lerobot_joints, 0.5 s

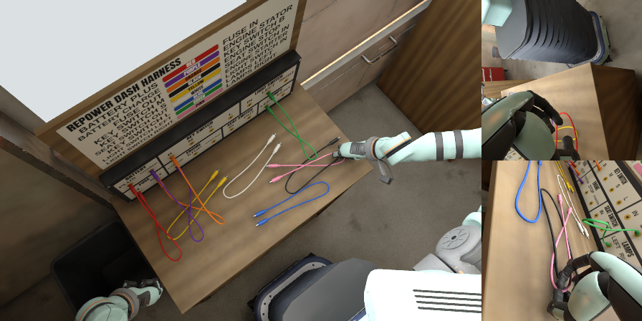R joints 28 91 -45 129 56 -40 35, 413 -306 -1, 11 -13 -98, 77 63 0, 0, tips 16 32 91, 19 45 91, 5 37 53. L joints 58 103 -51 117 138 -70 -96, 445 343 144, 60 3 -80, 52 74 42, 10, tips 14 -23 90, 14 -56 91, 5 -36 63. Torso joints 208. Base. Camera 302 155 1075, 25 -18 -95, -59 -81 0
{"right_j1.pos": 27.8, "right_j2.pos": 91.2, "right_j3.pos": -45.5, "right_j4.pos": 129.1, "right_j5.pos": 56.2, "right_j6.pos": -39.6, "right_j7.pos": 35.2, "right_grip.pos": 0, "right_thumb_x.pos": 16.1, "right_thumb_y.pos": 32.4, "right_thumb_z.pos": 90.9, "right_index_x.pos": 18.9, "right_index_y.pos": 44.7, "right_index_z.pos": 91.4, "right_middle_x.pos": 5.2, "right_middle_y.pos": 37.2, "right_middle_z.pos": 53.4, "left_j1.pos": 57.9, "left_j2.pos": 102.7, "left_j3.pos": -50.9, "left_j4.pos": 116.7, "left_j5.pos": 138.4, "left_j6.pos": -69.8, "left_j7.pos": -95.7, "left_grip.pos": 13, "left_thumb_x.pos": 14.3, "left_thumb_y.pos": -23.0, "left_thumb_z.pos": 90.3, "left_index_x.pos": 14.4, "left_index_y.pos": -55.6, "left_index_z.pos": 91.2, "left_middle_x.pos": 5.3, "left_middle_y.pos": -36.4, "left_middle_z.pos": 62.7, "t1.pos": 207.7, "forward.pos": 0.0, "left.pos": 0.0, "turn_left.pos": 0.0}

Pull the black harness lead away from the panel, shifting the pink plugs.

{"right_j1.pos": 30.3, "right_j2.pos": 93.2, "right_j3.pos": -45.0, "right_j4.pos": 131.0, "right_j5.pos": 60.7, "right_j6.pos": -41.3, "right_j7.pos": 35.3, "right_grip.pos": 1, "right_thumb_x.pos": 15.2, "right_thumb_y.pos": 38.4, "right_thumb_z.pos": 88.1, "right_index_x.pos": 17.0, "right_index_y.pos": 39.6, "right_index_z.pos": 89.6, "right_middle_x.pos": 5.2, "right_middle_y.pos": 38.0, "right_middle_z.pos": 52.7, "left_j1.pos": 57.9, "left_j2.pos": 102.7, "left_j3.pos": -50.9, "left_j4.pos": 116.7, "left_j5.pos": 138.4, "left_j6.pos": -69.8, "left_j7.pos": -95.7, "left_grip.pos": 13, "left_thumb_x.pos": 14.1, "left_thumb_y.pos": -23.3, "left_thumb_z.pos": 90.1, "left_index_x.pos": 13.9, "left_index_y.pos": -55.6, "left_index_z.pos": 91.2, "left_middle_x.pos": 5.0, "left_middle_y.pos": -36.6, "left_middle_z.pos": 62.6, "t1.pos": 207.6, "forward.pos": 0.1, "left.pos": 0.0, "turn_left.pos": 0.0}
